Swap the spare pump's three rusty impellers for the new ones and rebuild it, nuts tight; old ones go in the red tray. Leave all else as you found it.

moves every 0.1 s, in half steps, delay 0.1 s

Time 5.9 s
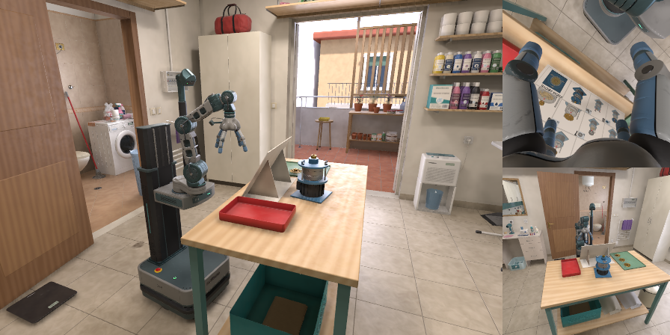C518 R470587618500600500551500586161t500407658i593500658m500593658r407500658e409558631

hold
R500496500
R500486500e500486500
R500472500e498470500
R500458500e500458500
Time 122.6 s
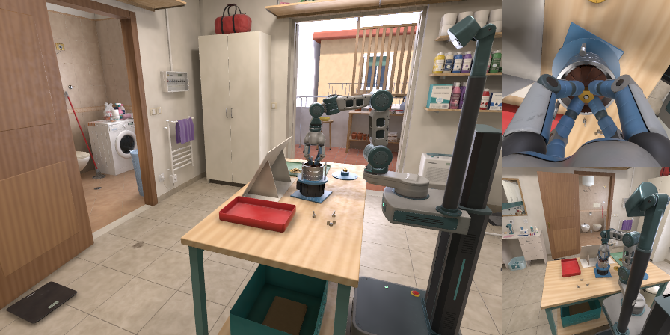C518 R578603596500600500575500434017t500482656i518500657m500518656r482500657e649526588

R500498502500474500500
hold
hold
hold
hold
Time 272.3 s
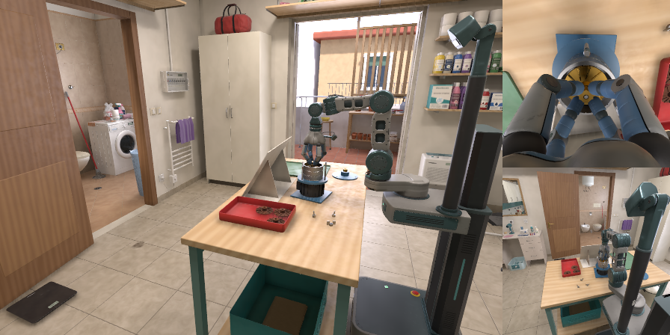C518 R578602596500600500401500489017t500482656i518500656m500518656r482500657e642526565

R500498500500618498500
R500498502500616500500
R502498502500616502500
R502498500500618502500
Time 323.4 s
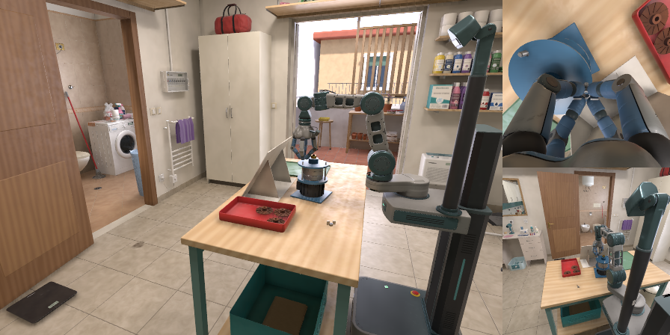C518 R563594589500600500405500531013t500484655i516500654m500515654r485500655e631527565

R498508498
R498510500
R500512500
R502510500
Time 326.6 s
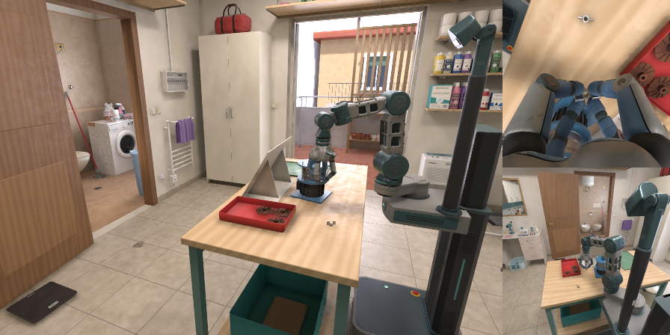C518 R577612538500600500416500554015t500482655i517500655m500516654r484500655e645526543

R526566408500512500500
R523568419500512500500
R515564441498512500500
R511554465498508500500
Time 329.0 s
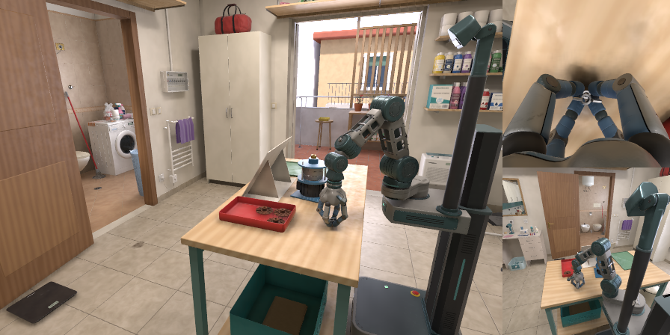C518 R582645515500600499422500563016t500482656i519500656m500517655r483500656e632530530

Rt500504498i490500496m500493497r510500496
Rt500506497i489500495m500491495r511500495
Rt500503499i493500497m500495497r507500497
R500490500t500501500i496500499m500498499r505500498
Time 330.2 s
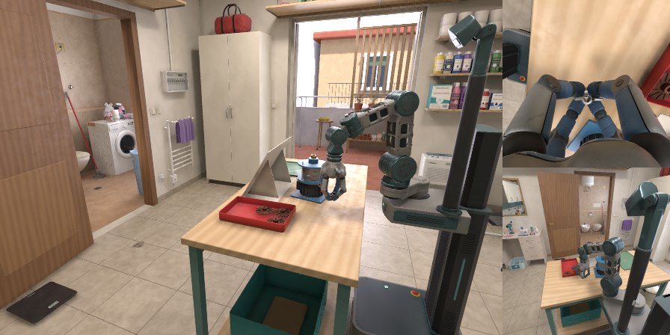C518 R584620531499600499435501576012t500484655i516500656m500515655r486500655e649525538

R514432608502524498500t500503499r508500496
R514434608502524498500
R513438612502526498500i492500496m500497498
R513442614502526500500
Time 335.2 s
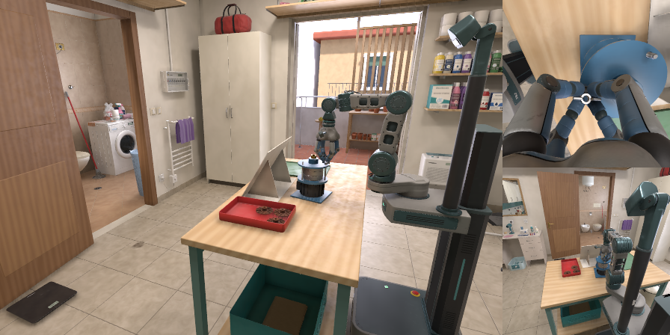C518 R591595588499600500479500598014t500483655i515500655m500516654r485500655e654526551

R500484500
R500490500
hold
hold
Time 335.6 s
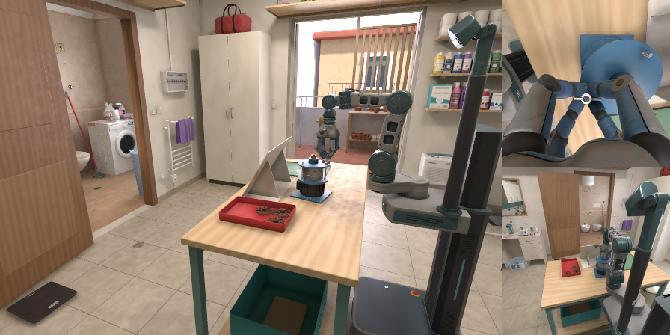C518 R591592588500600500479500598013t500484655i515500655m500516655r485500655e654526551

R500500498
R495492489500502500500
R488488476500506500500
R479496451500510500500
R470512429500512500500
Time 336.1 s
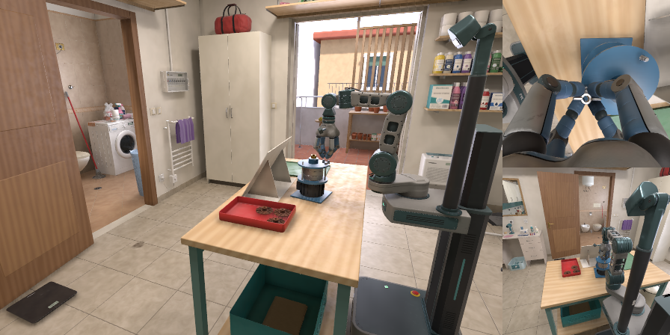C518 R590591584500600500482500598013t500484655i515500655m500516655r485500655e654526551

R462530412500512500500
R458542405500514500500
R460552402500514500500
R460558404498512500500
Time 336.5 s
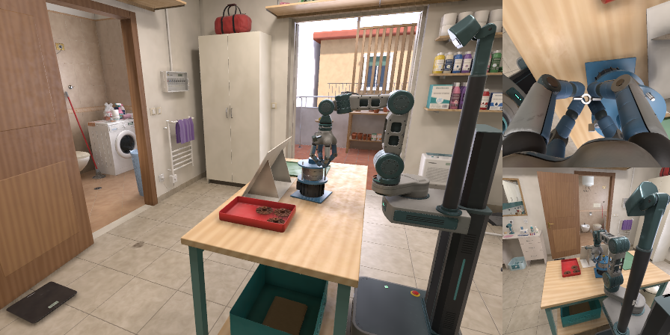C518 R582598565500600500492500600013t500484655i515500655m500516655r485500655e651525547

R461566410498512502500
R463574416498512502500
R468582423498510502500
R472590430498510502500
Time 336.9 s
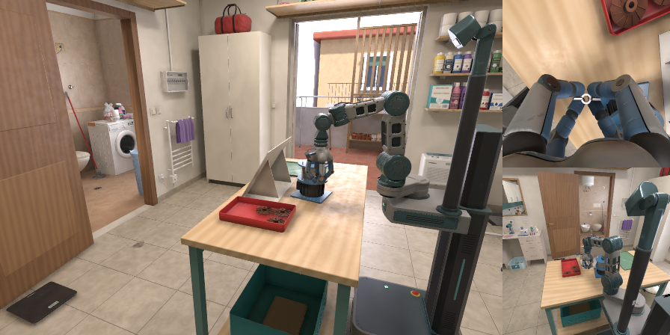C518 R573615544500600500502500600013t500484655i515500655m500516655r485500655e641526542

R477596444500510502500
R480600457500508502500
R488594476498506502500
R495582489
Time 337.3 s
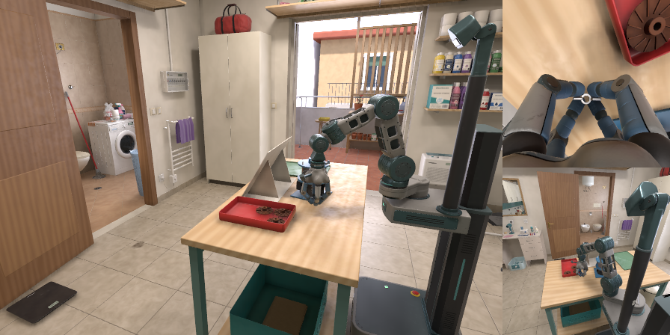C518 R569633535501600500507500600013t500484655i515500655m500516655r485500655e631529538

R500560498498502502500
R500542500
R500522502
hold
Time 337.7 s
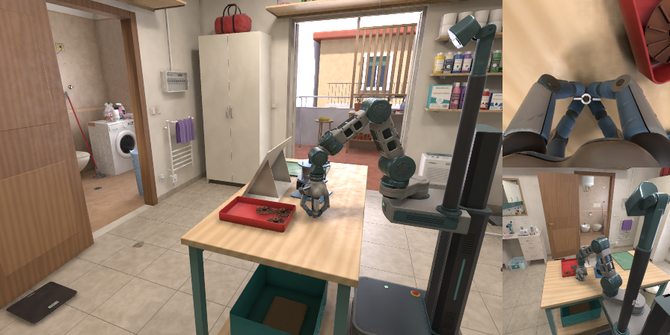C518 R569645534500600500509500600013t500484655i515500655m500516655r485500655e624533537

hold
hold
Rt500496500i504500500m500504500r496500500
hold
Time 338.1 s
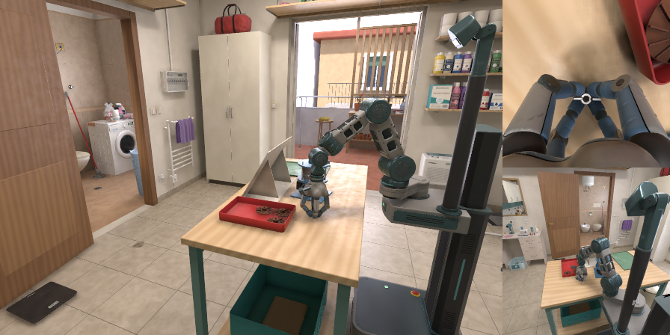C518 R569645534499600500509500600014t500483655i516500655m500516655r484500655e623533537

hold
Rm500501500
Rt500499500i501500500r498500500
Rt500497501i503500501m500503501r496500501
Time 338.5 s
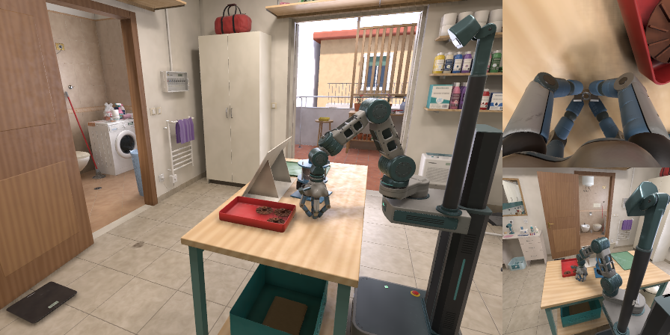C518 R569645534499600500509501600021t500480655i519500655m500519655r481500655e623533537

Rt500496502i505500502m500504502r495500502
Rt500496502i505500502m500505502
Ri504500502m500504502r497500501
Rt500503501i498500501m500498501r502500501
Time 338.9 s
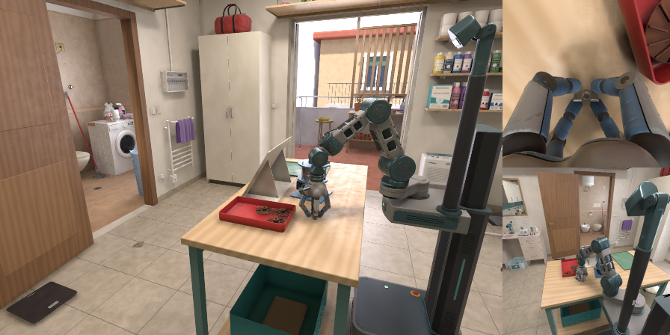C518 R569645534499600500509501600028t500476657i524500656m500523656r477500656e623533537

hold
Rr503500501
Rt500505500i496500500m500496500r504500500
Rt500505500i496500500m500496500r505500500
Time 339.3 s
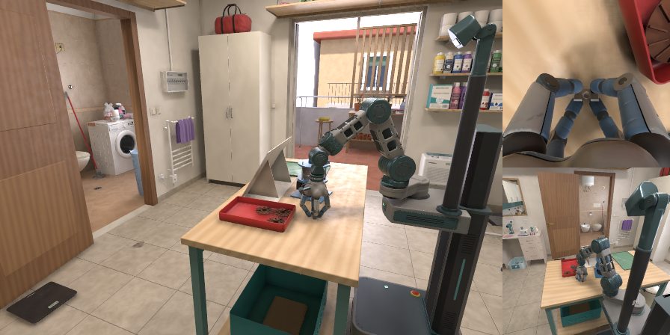C518 R569645534500600499509501600023t500479658i521500657m500521657r479500657e623533537

Rt500505500i496500500r505500500
Rt500505500i496500500m500496500r505500500
Rt500505500i496500500m500496500r505500500
Rt500501500i496500500m500501500r501500500
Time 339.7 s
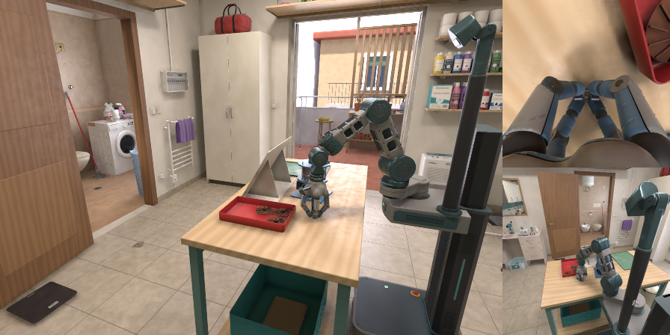C518 R569645534500600499509501600014t500485658i517500657m500517657r484500658e623533537

Rt500502499i499500499m500499499r502500499
Rt500505497i495500497m500493497r507500496
Rt500508496i490500495m500488495r511500494
R498500502t500509496i488500494m500487494r513500494
R500482500r512500494
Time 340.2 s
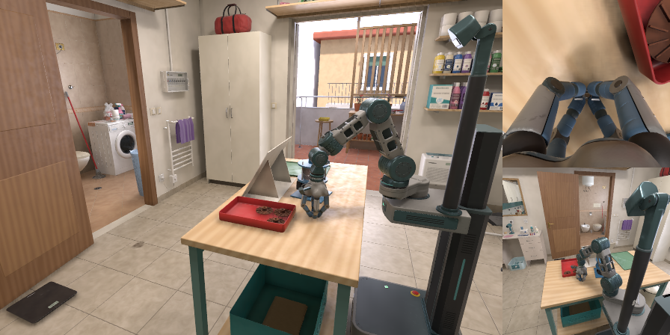C518 R569645534500600499509501600012t500486657i515500657m500516657r485500657e623533537

R500458502
R500426508500502500500
R497404521500504500500
R495394542500506500500
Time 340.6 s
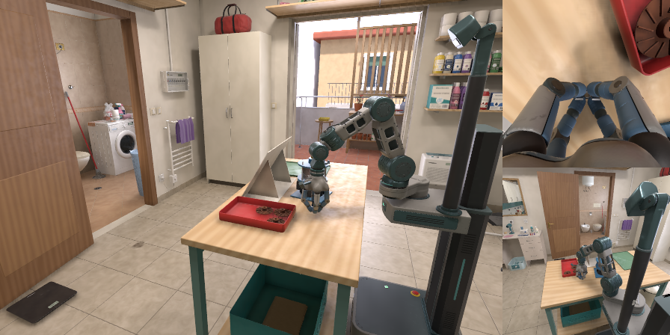C518 R569636535499600500509501600011t500487657i515500657m500516657r486500657e628530538

R494394563500508498500
R491400580500510498500
R492410590500510498500i492500496m500487494
R491418598502510498500
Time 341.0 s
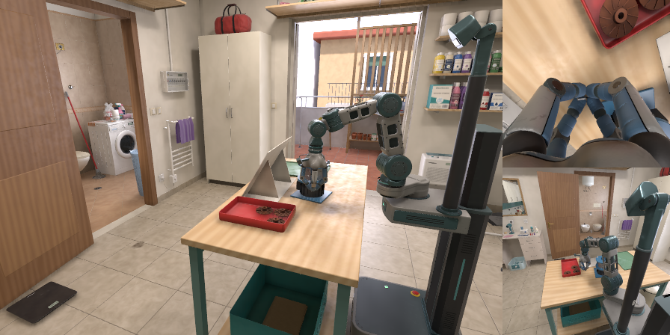C518 R567614547499600499515501599008t500488657i512500655m500514656r486500657e637527543

R489426605502510498500i495500497m500490495
R488434609500510498500
R488444611500512500500
R491458605500512500500
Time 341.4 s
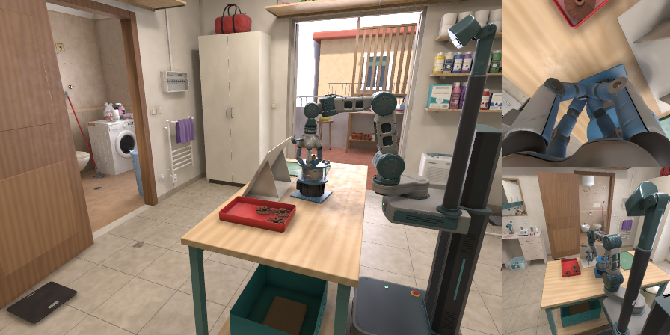C518 R565598568499600500522501598008t500488657i512500655m500514656r486500657e635527552

R492472590500510500500
R494494563500508500500
R497510540500506500500
R498512517502504500500e488504501
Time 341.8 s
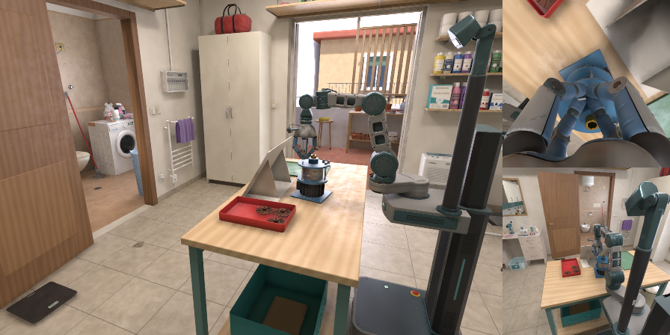C518 R563592587499600499529501596008t500488657i512500655m500514656r486500657e631528561

R499506506t500507496i495500498m499490495e492504494
Rm499490495
Rm498490495
Rm498490495
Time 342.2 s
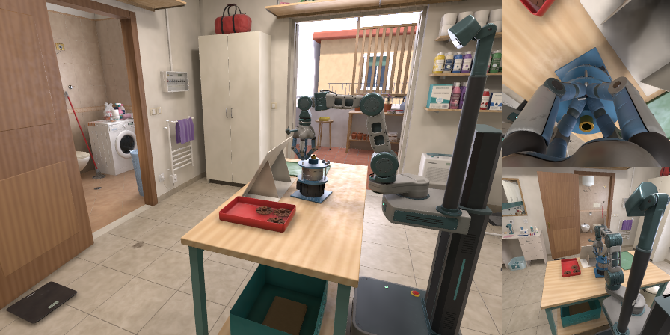C518 R563594589499600500531500595008t500488657i512500655m500514656r486500657e630528561

R499502496m498490495
R501504494m498490495
R501506496m498490495
R502508500m498490495r511500494
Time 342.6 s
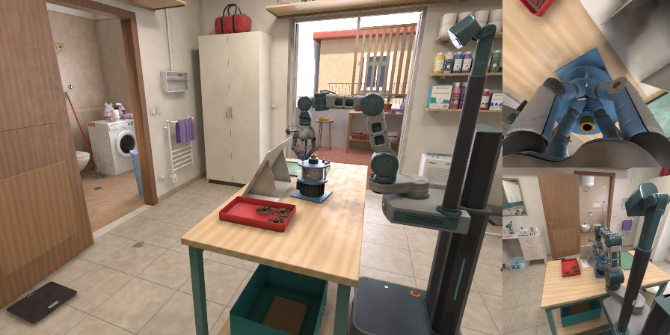C518 R563594589499600500531500595008t500488657i512500655m500514656r486500657e630528561

R500510502m498490495
R500510502i496500498m498490494
R500500500m498490495
Rm498490495
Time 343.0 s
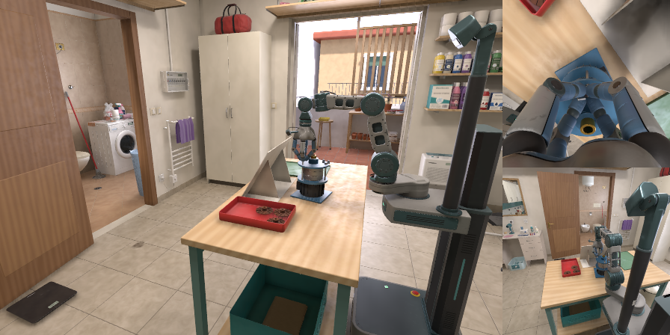C518 R563595588499600500531500595008t500488657i512500655m500514656r487500656e630528560

Rm498490495
Rm498490495
Rm498490495
Rm498490495
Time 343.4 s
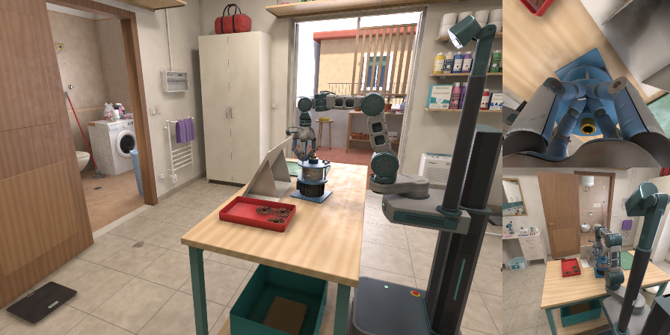C518 R563595588499600500531500595008t500488657i512500655m500514656r487500656e630528560

Rt499507496m498490495
R500502500t499507496m498490495
Rt499507496m497490495
R500504500i497500499m497490495
Rm497490495
Rm497490495
Rm497490495
R500502500m497490495
R500500500m497490495
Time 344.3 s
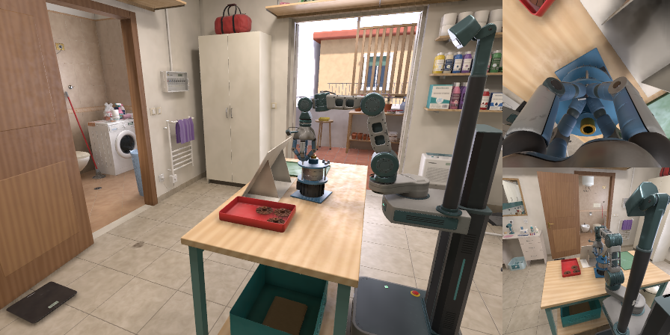C518 R563595588499600500531500595008t500488656i512500656m500514656r487500656e630528560

Rm497490495
R498500500m497490495
R500498502m497490495
R500500502m497490495
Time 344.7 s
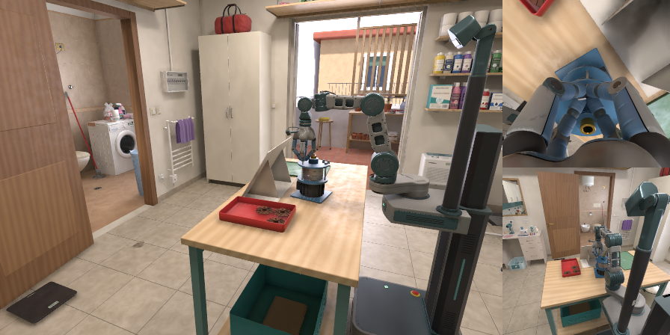C518 R563595588499600500531500595008t500488656i513500656m500514656r487500656e630528561

R502502502m497490495
R500504502t499507496m497490495
R500506500t499507496m497491495
Rt499507497m497491495
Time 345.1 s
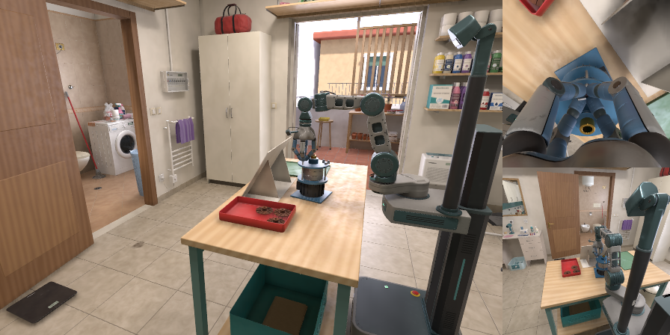C518 R563595589499600500531500595008t500488656i512500656m500514656r487500656e630528561

Rt499507497i497499499m497491495
R502502500t499507497i497499499m497491496
R502500498t499507496m497491495
R502502498t499507496m497491495r511499494
R500504498t499507496m497491495r511499494
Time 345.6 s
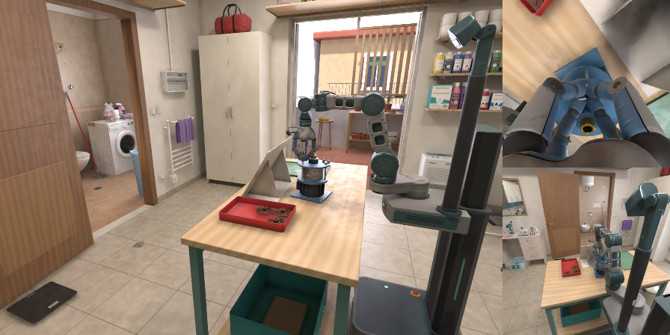C518 R563595589499600500531500595008t500488657i513500656m500514656r487500656e630528560

Rt499507496m497491495r511499494
R500506500t499507497i497499499m497491496r511499495
R502506500t499507497i497499499m497491496r511499495
R501504496t499507497i497499499m497491496r511499495
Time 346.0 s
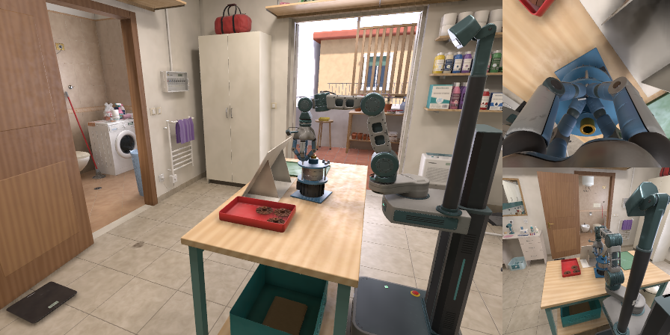C518 R563595589499600500531500595007t500488656i513500656m500514656r487500656e630528560

R500502498t499507496i497499499m497491495r511499494
Rt499507496i497499499m497491495r511499494
R500504500t499507496i497499499m497491495r511499494
R500506498t499507496i497499499m497491496r511499494
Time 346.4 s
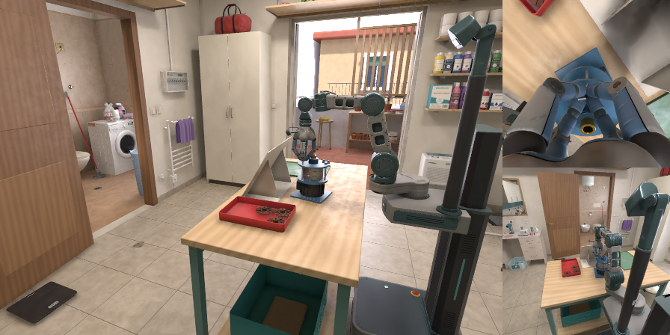C518 R563595589499600500531500595007t500488657i513500656m500514656r487500657e630528560

Rt499507496i497499499m497491496r511499494
Rt499507496i498499499m497491496r511499494
R499502496t499507497i498499499m496491496r511499494
R499502494t499507497i498499499m496491496r511499494
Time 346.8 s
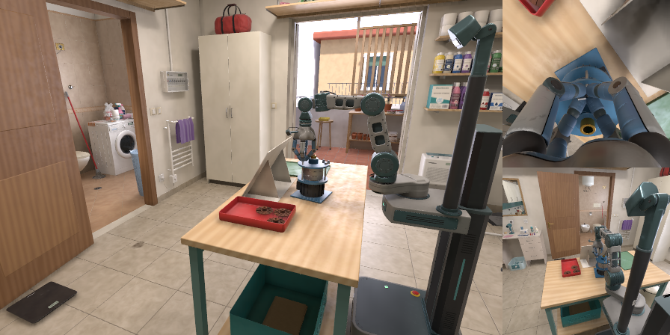C518 R563595588499600500531500595008t500488656i513500656m500514656r487500657e630528560

R497502495t499507496i497499499m496491495r511499494
R498500498t499507496i497499499m496491496r511499494
Rt499507496i498499499m496491496r511499494
R500502502t499507496i498499499m496492496r511499494
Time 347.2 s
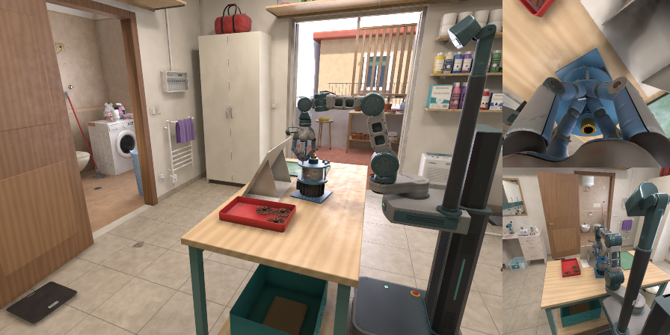C518 R563595588499600500531500595007t500488656i513500656m500514656r487500657e630528560

R500504502t499507496i498499499m496491495r511499494
R500506500t499507496i497499499m496492495r511499494
Rt499507497i498499499m496492496r511499494
R498504502t499507496i498499499m496492496r511499494
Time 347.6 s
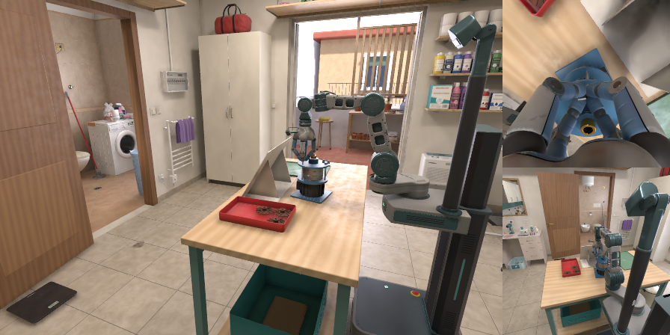C518 R563595588499600500531500595007t500488656i513500656m500514656r487500656e630528560

R497502505t499507496i498499499m496492496r511499494
R499502504t499507496i498499499m496492496r511499494
R501500504t499507497i498499499m496492496r511499494
R502498502t499507497i498499499m496492496r511499494
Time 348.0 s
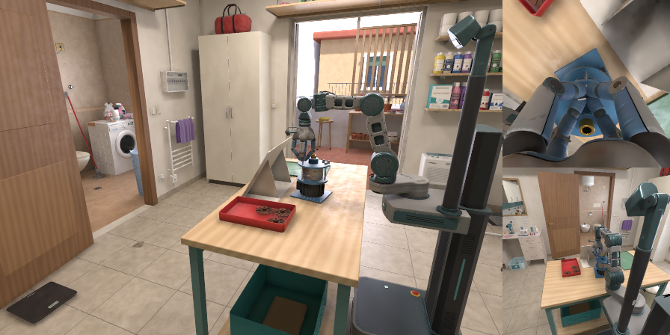C518 R563595589499600500531500595007t500488656i513500656m500514656r487500656e630528561

Rt499507496i497499499m496492496r511499493
R500502500t499507496i497499499m496492496r511499494
R500504500t499507496i497498499m496492496r511499494
R500504500t499507496i498498499m496492496r511499494
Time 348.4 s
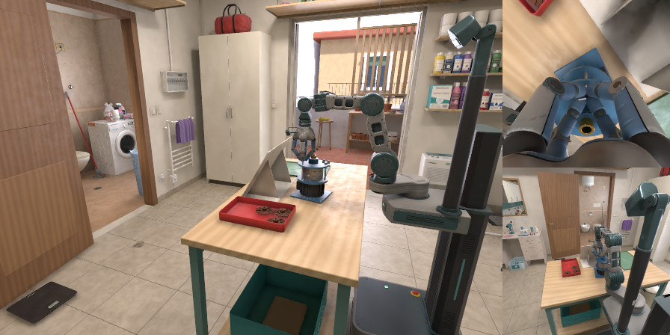C518 R563595589499600500531500595007t500488656i513500656m500514656r487500656e630528561

R500506500t499507496i498498499m496492496r511498494
R500506500t499507496i498498499m496492496r511498494
R500504500t499507496i498498499m496492496r511498494
R500504500t499507496i498498499m496492496r511498494
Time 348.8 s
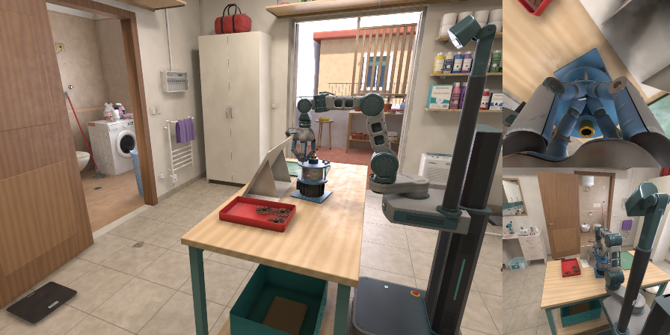C518 R563596589499600500531500595007t500488656i513500656m500514656r487500656e630528561

R500504500t499507497i498498499m496492497r511498494
R500506500t499507497i498498499m496493497r511498494
R500506500t499507497i498498499m496493496r511498494
R500506500t499507496i498498499m496493496r511498494
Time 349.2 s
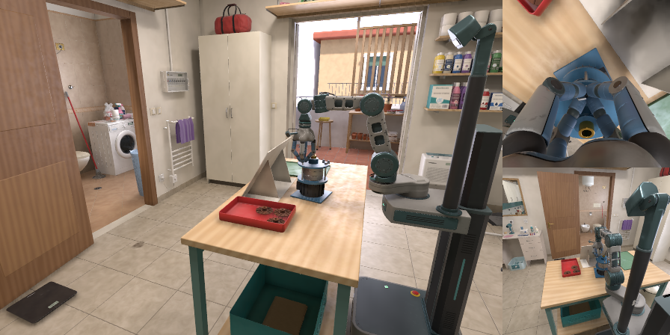C518 R563597589499600500531500595007t500488656i513500656m500513656r487500656e630528561

Rt499507496i498498499m496493496r511498494
R500506500t499507497i498498500m496493497r511498494
Rt499507497i498498500m496493497r511498494
Rt499507497i498498500m496493497r511498494
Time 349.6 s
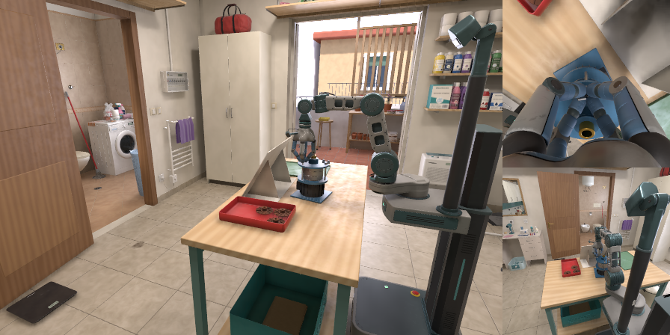C518 R563597589499600500531500595007t500488656i513500656m500514655r487500656e630528561

Rt499507496i498498499m496493497r511498494
R500504500t499507496i498498499m496493497r511498494
Rt499507496i498498499m496493497r511498494
Rt499507497i498498500m496493497r511498494
R500500500t499507497i498498500m496493497r511498494
Rt499507497i498498500m496493497r511498494
Rt499507496i498498499m496493497r511498494
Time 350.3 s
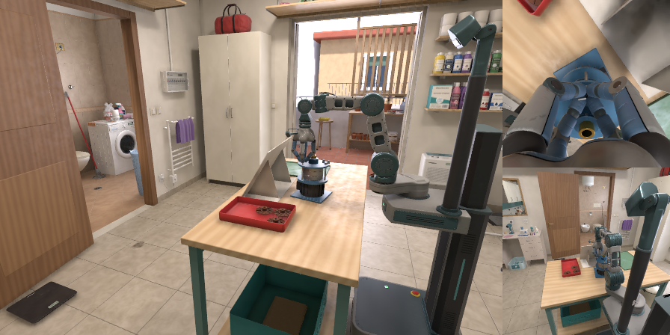C518 R563597589499600500531500595007t500488657i513500656m500514656r487500656e630528561

Rt499507496i498498499m496493497r511498494
Rt499507496i498498499m496493497r511498494
Rt499504498i499499499m498496498r506499497
Rt500501500i499500500m500499500r501500500
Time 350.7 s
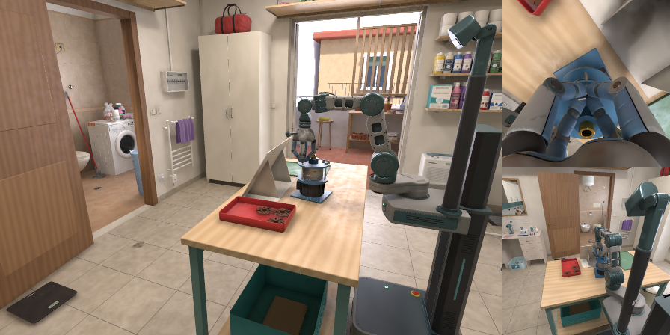C518 R563597589499600500531500595007t500488656i513500656m500514656r487500656e630528561

Rt500498500i502500500m500502500r498500500
Rt500496500i504500501m500504500r496500500
Rt500490500i510500501m500510500r491500500
Rt500488500i512500501m500512501r489500500
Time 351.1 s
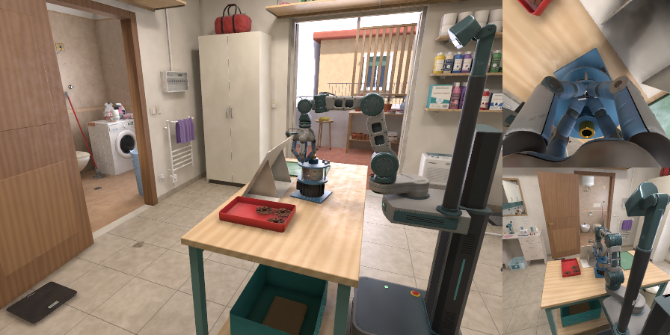C518 R563597589499600500531500595013t500484657i515500656m500516656r484500657e630528561

Rt500492501i509500501m500508501r492500501
Ri504500501m500503501r496500501
R500492500
R500476500t500501500
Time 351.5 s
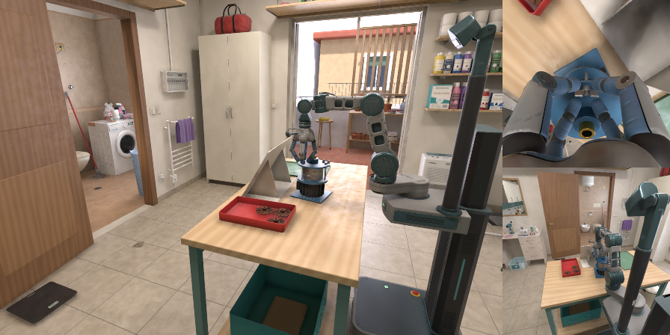C518 R563596589499600500531500595032t500475658i525500658m500525657r475500658e630528561

R506464501500498498500m500499500
R518460500500490498500
R540464497500484500500
R573472496500478500500
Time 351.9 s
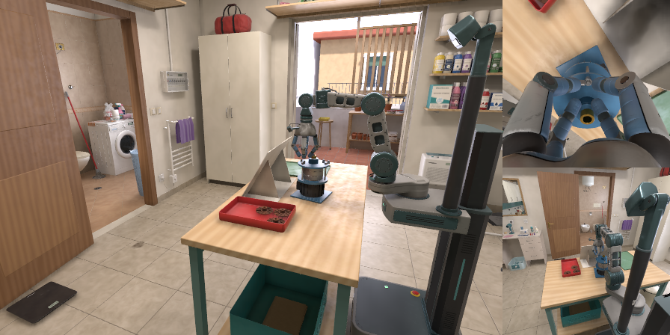C518 R567589589500600500525500597030t500476658i525500658m500525657r475500658e634527560

R595480495500470500500
R602488496500458498500
R587494497500452498500
R561498499500452498500
